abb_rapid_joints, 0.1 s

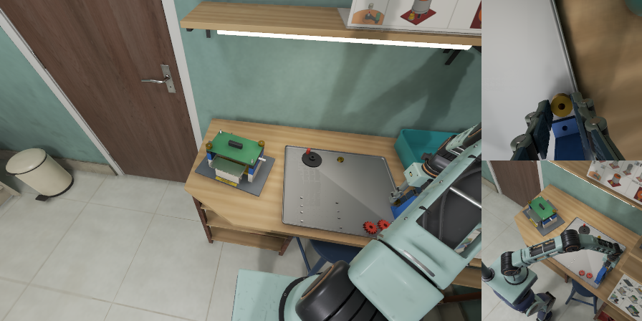R joints 44 59 2 75 -3 46 -39, 469 -411 35, 0 0 -100, -3 -100 0, 27. Torso joints 405. Base. Camera -4 146 737, 63 9 -77, 14 -99 0
MoveAbsJ [44.4,59.3,2.4,75.0,-3.4,45.8,-39.0], vmax, fine, tool0;
g_MoveTo 26.8;
Set_torso [405.3];
Set_base [0.0,0.0,0.0];

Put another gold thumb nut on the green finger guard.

MoveAbsJ [45.1,58.9,3.1,75.1,-3.1,46.1,-39.9], vmax, fine, tool0;
g_MoveTo 15.9;
Set_base [-0.1,0.1,0.0];
